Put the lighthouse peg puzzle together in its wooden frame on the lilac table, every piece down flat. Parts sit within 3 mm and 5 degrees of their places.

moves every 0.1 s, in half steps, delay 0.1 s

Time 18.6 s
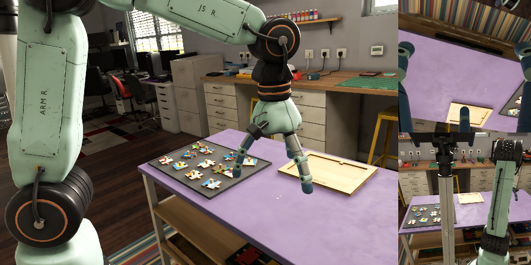C520 R532568384499600500459500591142t500418647i571541647m429541647e452472374

hold
B500500502
B501500506
B501499511
B502499517
B503498523
B503498529
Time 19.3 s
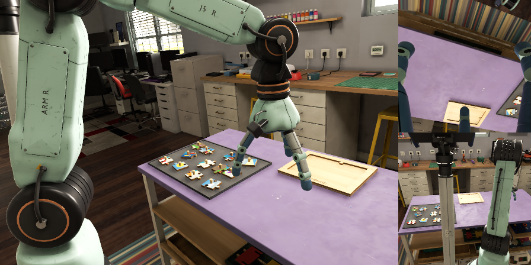C520 R532568387500600500456500590142t500418647i571541647m429541647e452472375

B504498534
B505498539
B505497543
B505497549
B506497553
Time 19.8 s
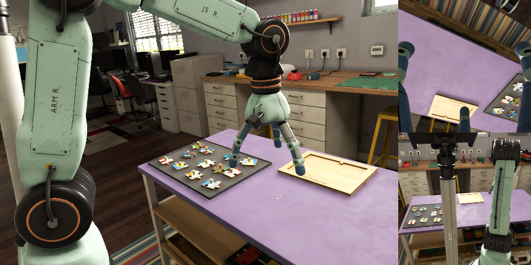C520 R531568401500600499444500583142t500418647i571541647m429541647e454472377

B507497558
B508496561
B508496566
B508496570
B508496572
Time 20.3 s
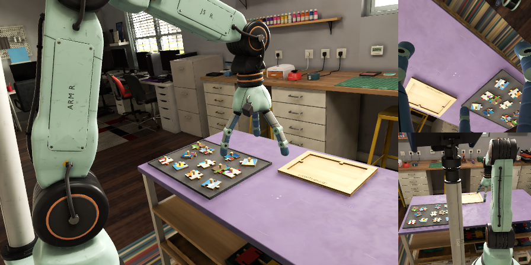C520 R526568422500600499427500568142t500418647i571541647m429541647e456472382

B509495576
B509495578
B510496579
B510496582
B510495584
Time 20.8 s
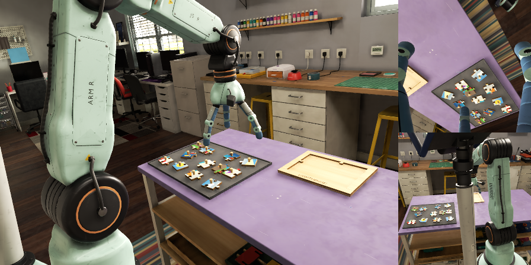C520 R513568447500600499410500545142t500418647i571541647m429541647e457472389

B510495585
B510495585
B510495585
B510495585
B510495584
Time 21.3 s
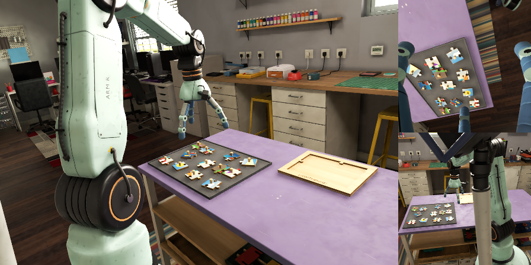C520 R489568469500600499401500514142t500418647i571541647m429541647e455472396

B510495584
B510495583
B510496582
B510496580
B509496576
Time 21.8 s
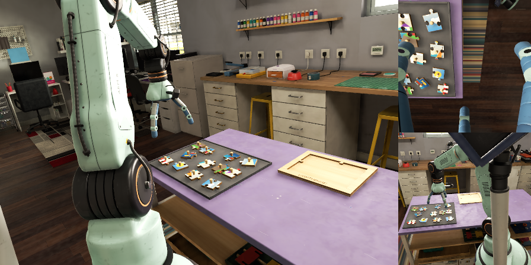C520 R461568483500600499402500482142t500418647i571541647m429541647e452472403

B508495574
B508496571
B508496568
B508496564
B507496560
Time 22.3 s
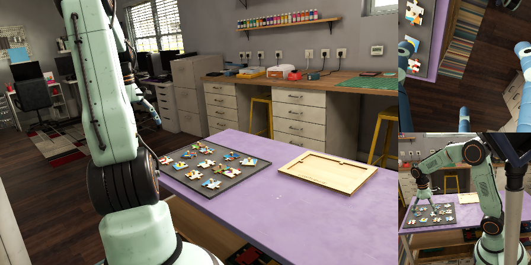C520 R434568487501600500410500455142t500418647i571541647m429541647e447472407

B507497555
B506497551
B505497547
B505497542
B504498536
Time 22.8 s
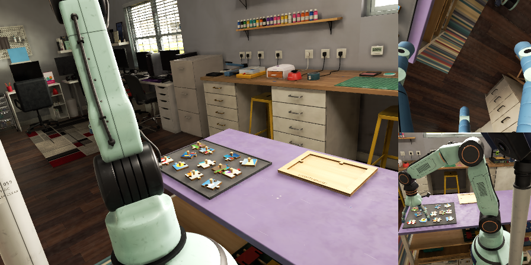C520 R413568485501600500422500438142t500418647i571541647m429541647e443472410

B504498532
B503498527
B502499521
B502499515
B501499509
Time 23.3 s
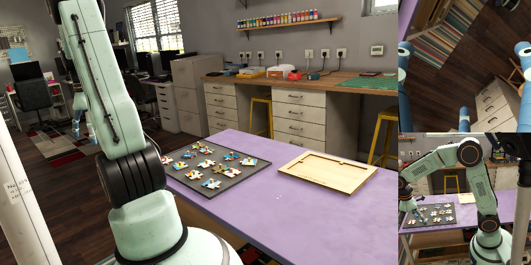C520 R403568482501600500429500429142t500418647i571541647m429541647e440472410

hold
hold
hold
hold
hold
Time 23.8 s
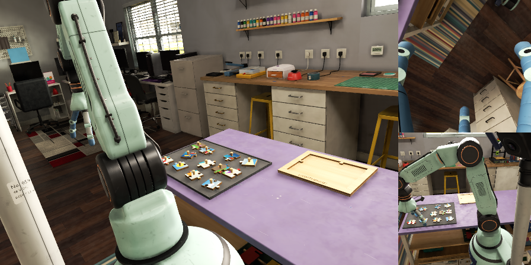C520 R401568481501600500430500428142t500418647i571541647m429541647e440472411

R510506511500514500500t500512500i490494500m510494500
R518514522500530500500
R529522535500546500500t500510499i491495499m509495499
R536528544500560500500t500507499i491495499m509495499
R541530549500566500500t500506500i490495500m510495500
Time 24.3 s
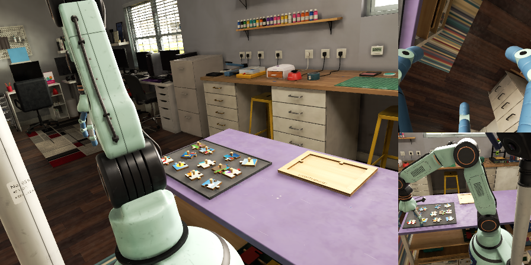C520 R406572487500600499414500449121t500431647i559534647m441534647e439473414

R542530551500566500500t500505500i490494500m510494500
R541528549502566499500t500506500i489494500m511494500
R541530549502566499500t500507500i490494500m510494500
R541530549502564499500t500508500i490494500m510494500
R541530549500564500500t500509500i490494500m510494500
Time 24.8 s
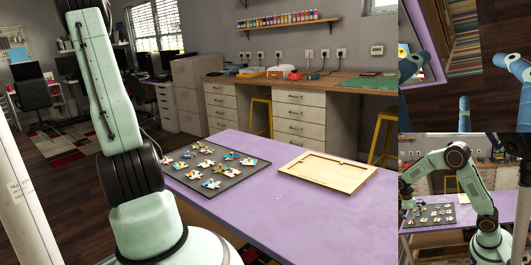C520 R417580500500600499400500510090t500441647i544525647m456525647e439477425

R540530547500564500500t500509500i490494500m510494500
R541530549502566499500t500509500i490494500m510494500
R541528549502566499500t500511500i490494500m510494500
R541528549500564500500t500512500i489494500m511494500
R541530549500566500500t500512500i489494500m511494500
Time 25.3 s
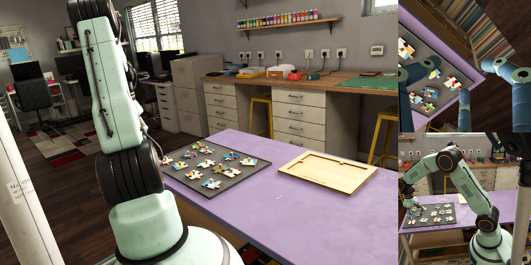C520 R429588513500600499425501566057t500457647i529517647m471517647e440483437

R541532549502566499500t500512500i489494500m511494500
R541530549502564499500t500512500i495497500m505497500
R541528549502566499500t500512500i496497500m504497500
R541528549502564499500t500504500i498499499m502499499
R540530547503564501500t500507497i487492494m513492494
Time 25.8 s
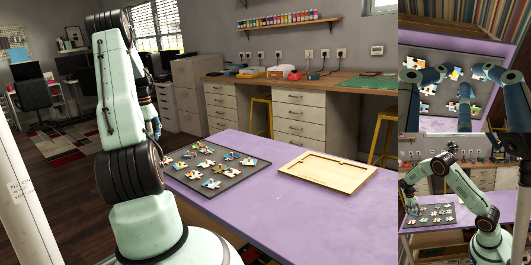C520 R440596527500600499477501597028t500476647i518510647m482510647e443491449

R541530549501566502500t500505500i499500500m501500500
R541530549500566500500t500509497i491495496m509495496
R541530549502564499500t500516493i483490489m517490489
R540530547502564499500t500499501i505503502m495503502
R541530549502566499500i510506505m490506505
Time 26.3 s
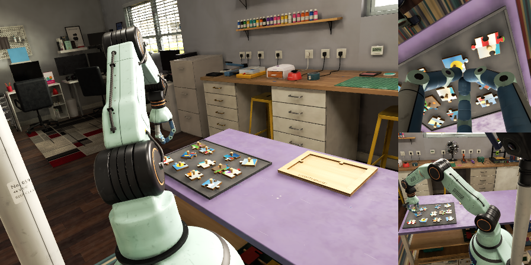C520 R451605540500600500538500592000t500489642i506502641m494502641e448502461

R541530549502566499500
R541530549501566502500
R541528549501566502500
R541530549502566499500
R540530547502564499500
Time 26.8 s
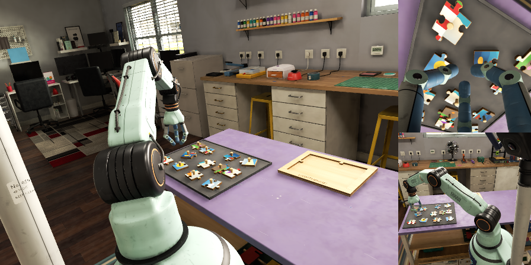C520 R463613553500600499585501552021t500481646i516509646m484509646e455517471

R533524539502554499500
R527520531502542499500
R517514520500528500500
R511508512500516500500
R504504507502508499500
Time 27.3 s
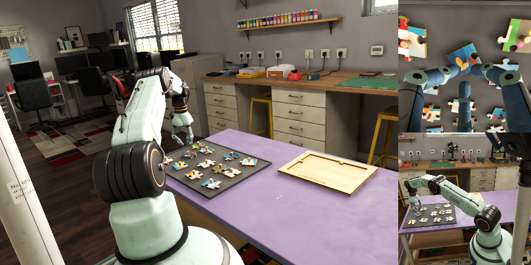C520 R470618562500600499599500514021t500481646i516509646m484509646e460532478

R501500502
hold
hold
R501514497
R501528493
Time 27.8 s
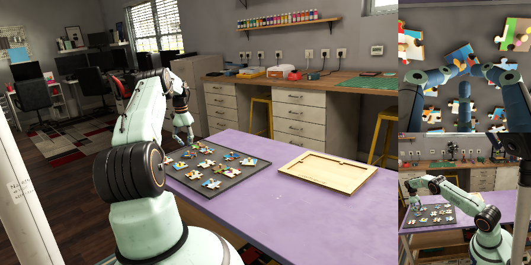C520 R470619562500600500599500512021t500481646i516509646m484509646e461533478

R501536493
R501538497
R500532500
R500522500
hold
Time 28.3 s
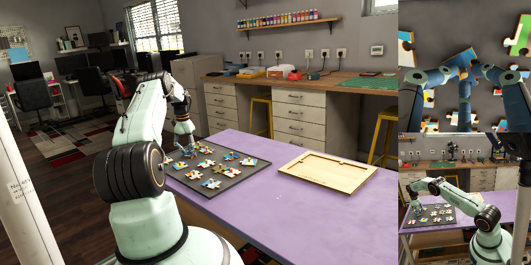C520 R471628561500600500599500512021t500481646i516509646m484509646e461536479

hold
R500500500
hold
Rt500504500i496498500m504498500
hold
Rt500504500i496498500m504498500
Rt500504500i496498500m504498500
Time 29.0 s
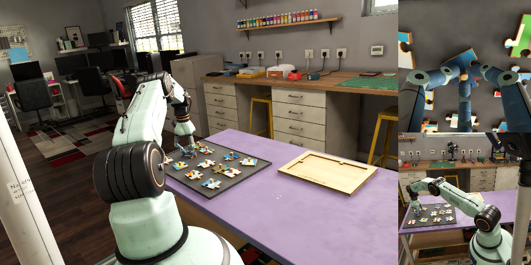C520 R471628561500600500599499512016t500484646i514508647m486508647e461536479

Rt500504500i496498500m504498500
Rt500504500i496497500m504497500
Rt500501500i499499500m501499500
Rt500503498i495497497m505497497
R500498500t500505497i493496495m508496495
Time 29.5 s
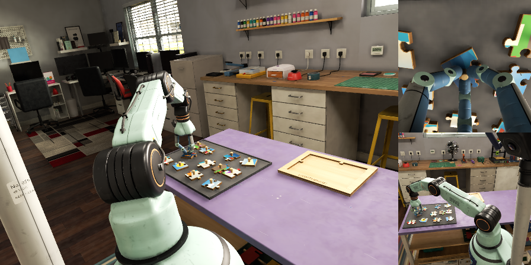C520 R471628561501600500599499512009t500487647i511506647m489506647e461536479

R500484500
R504466495m506496496
R522446486500502500500i494497497
R547438474500506500500
R579456457500510500500
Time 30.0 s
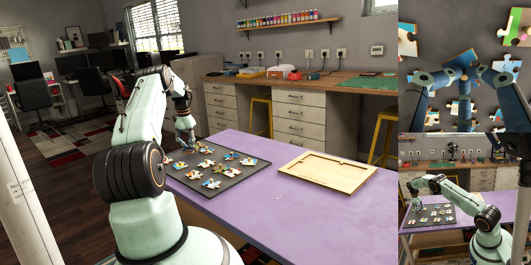C520 R474620559501600500599499511007t500488646i510505646m490506646e461531478

R601482444498512501500
R610496439498512501500
R614500437500512500500
R612500438499514498500
R612500438499514498500
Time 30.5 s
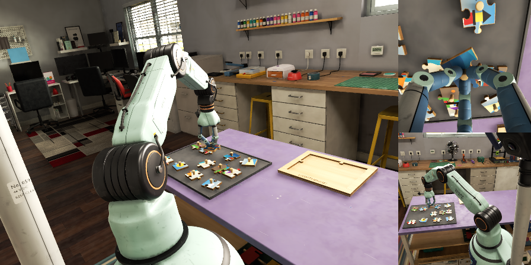C520 R502616543500600501600500499007t500488646i510506646m490506646e473516470

R612500438500512500500
R611500436498512501500
R613500435497514499500
R614500437499514498500
R612500438499512498500
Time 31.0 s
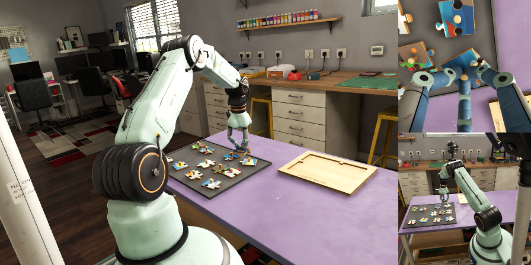C520 R532615526500600500599500487007t500488646i510506646m490506646e488512462

R612500438499512498500
R612500438499514498500
R612500438499514498500
R605502442499512498500
R598508445499512498500
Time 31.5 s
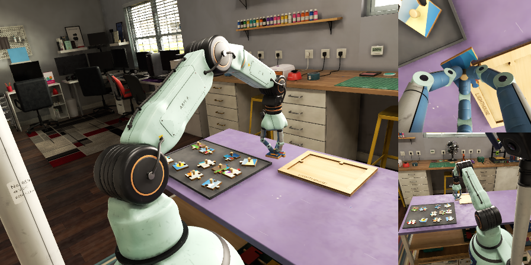C520 R563615509500600500597500475007t500488646i510506646m490506646e504515455

R576520459500510500500
R552532471500508500500
R526534485
R509528495
R501514502
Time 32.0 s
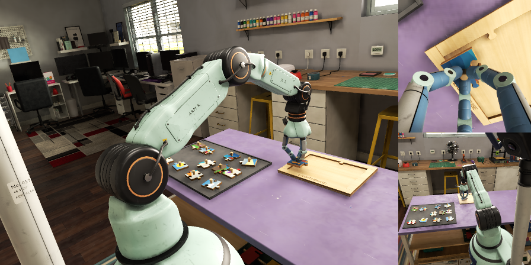C520 R578622500500600500595500468007t500488646i510506646m490506646e516523451

R500506500
hold
hold
hold
R500502500501502502500
R500506500503504505500
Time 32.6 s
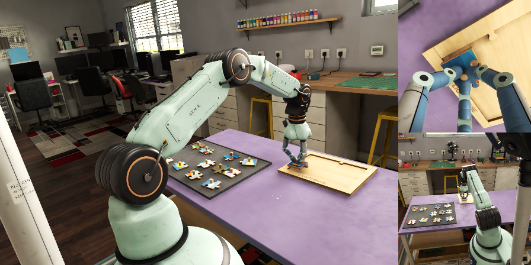C520 R578624500500600500595500468007t500488646i510506646m490506646e516524451

R500508500
R500510500
R500508500t500506497m505496497
R500508500
R500508500
